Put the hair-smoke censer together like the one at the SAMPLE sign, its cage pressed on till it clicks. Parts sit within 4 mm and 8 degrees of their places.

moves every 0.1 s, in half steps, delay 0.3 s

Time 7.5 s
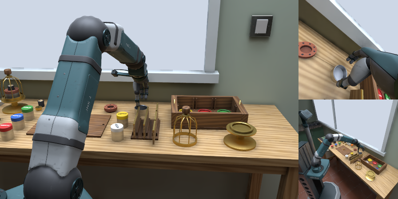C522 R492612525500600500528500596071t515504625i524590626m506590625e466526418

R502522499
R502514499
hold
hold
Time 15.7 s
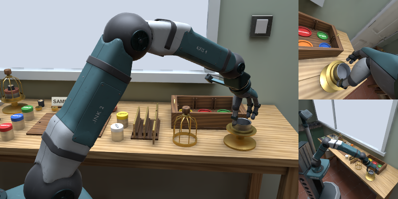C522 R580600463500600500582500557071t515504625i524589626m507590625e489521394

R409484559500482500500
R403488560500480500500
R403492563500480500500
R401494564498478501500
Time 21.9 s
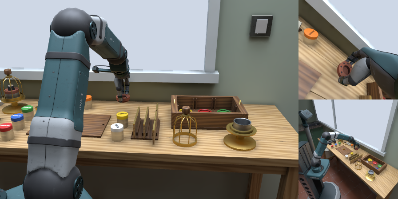C522 R478602521500600501520499598050t515513624i524578626m506579625e459519410

R604476447500522500500
R605484444500522500500
R606492443500522500500
R605498444499522498500
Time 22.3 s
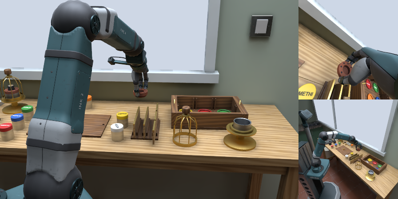C522 R498595510500600500534500594050t515513624i524578626m506579625e463516402

R605498441499522498500
R607496440499522498500
R605494441500522500500
R605492441500522500500
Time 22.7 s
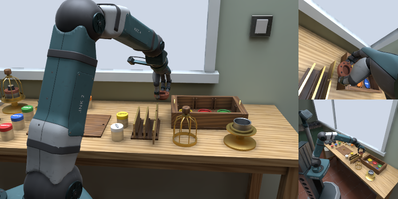C522 R519594498500600500548500588050t515513624i524578626m506579625e467514397

R605490441500522500500
R605490441500522500500t500520497m500489497
R605492441500522500500
R605496441499520498500
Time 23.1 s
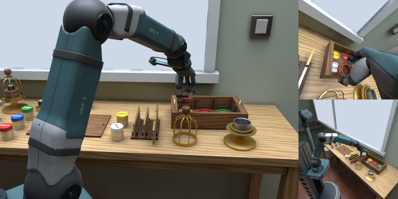C522 R539592486500600500562500578050t515513624i524578626m506579625e472515394

R604502439499520498500
R601508442500520500500
R595512444500518500500
R582516450500516497500
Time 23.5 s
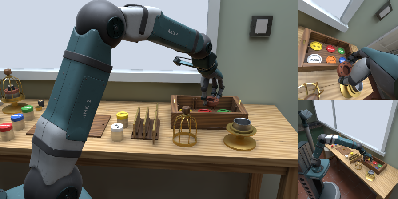C522 R560591474500600500573500568050t515513624i524578626m506578625e479517394

R566520459500512497500
R545520471500508500500
R526516482500504500500
R513512491500502500500
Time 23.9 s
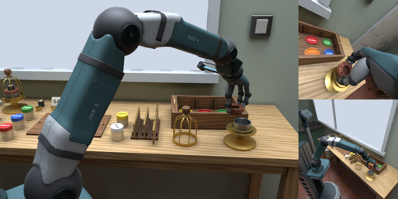C522 R577595464500600500581500559050t515513624i524578626m506578625e487520394

hold
hold
hold
hold
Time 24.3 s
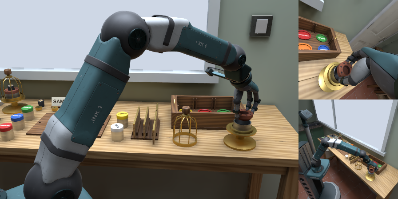C522 R581597462500600500582500557050t515513624i524578626m506578625e489521394

hold
R499504498
R496508498
R496512498
R497516500
R500516500
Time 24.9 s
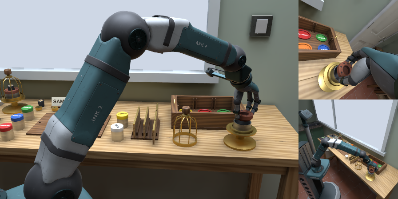C522 R581598462500600500582500557050t515513624i524578626m506578625e489521394

R500514500
R500510500
R500508500
hold
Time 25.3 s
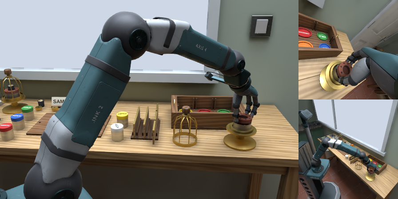C522 R580601462500600500582500557050t515513624i524578626m506578625e490522394

R500504500
hold
hold
R500502500500500500500t500516498i499492499m500492498
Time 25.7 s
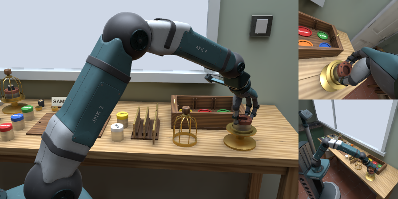C522 R580602462500600500582500557050t515513624i524578626m506578625e490522394

Rt500505500i500497500m500497500
Rt500499500i500501500m500501500
Rt500497500i500503500m500503500
Rt500496500i500505500m500505500
Rt500491500i500511500m500510500
Rt500494500i500509500m500508500
Rt500497500i500505500m500505500
Rm500501500
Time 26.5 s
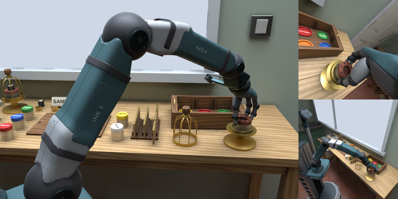C522 R580603462500600500582500557058t515509625i524582626m506583625e490522395

R500492500
R500484500
R497470500
R496464501
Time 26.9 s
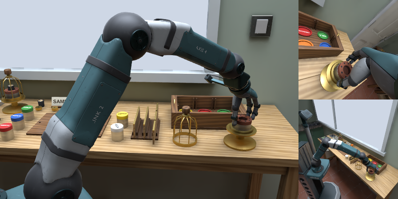C522 R580602462500600500582500557069t515504625i524589626m506589625e490522394

R494468502
R494480502
R498490501
hold
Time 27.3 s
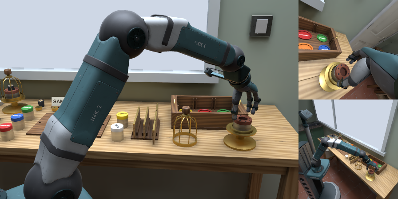C522 R579596462500600500582500557069t515504625i524589626m506589625e488521393

hold
hold
R489494505500498500500t501511500i500490500m500488500
R476486512500494500500
R453480523500490500500t500511500i500490500m500488500
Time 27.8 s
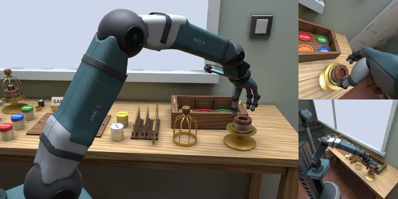C522 R579595462500600500582500557069t515504625i524589626m506589625e488520393

R432478535500488500500t500503500
R413480544500484500500t500503500i500495500m500497500
R402484549500480500500t500503500
R396490551500478500500t500504500
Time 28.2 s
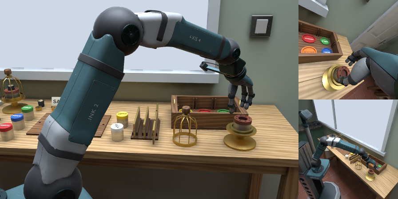C522 R573592466500600500579500561047t515515625i524578626m506576626e483518392

R393494553500478500500t500504499i499496499m500497499
R393496553500476500500t500501500i500499500m500499500
R392498551499474498500
R391500550499474498500
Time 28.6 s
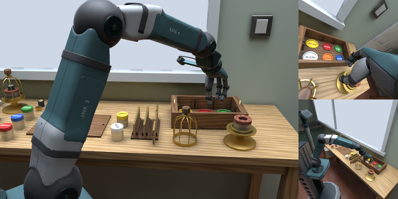C522 R553589475501600500570499572041t515519625i524575626m506575626e474514391

R390502548499472498500
R390502548498470497500
R388504546498470497500
R387502545499470496500
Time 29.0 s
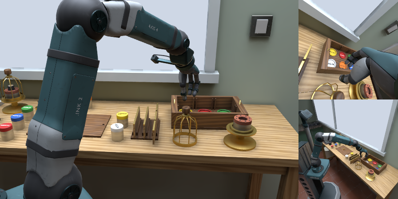C522 R531589485503600499555499583040t515519625i524574626m506574626e467512390

R386504543499468496500
R386504543498468494500
R385504541498466494500
R383506538501468494500
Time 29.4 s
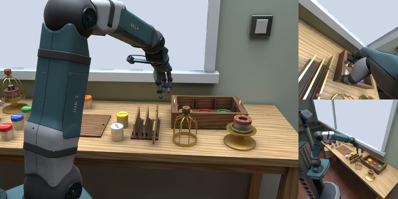C522 R509589495507600499536499593040t515519625i524574626m506574626e462511391

R383506535501468494500
R385506534500468493500
R385506534500466493500
R384504533501468494500
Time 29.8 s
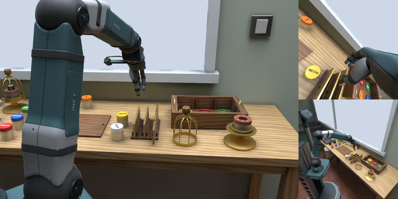C522 R486590503512599501512498599040t515519625i524574626m506574626e457512393

R383504531503468493500
R381506529503468493500
R380506528501468494500
R382506527501470494500
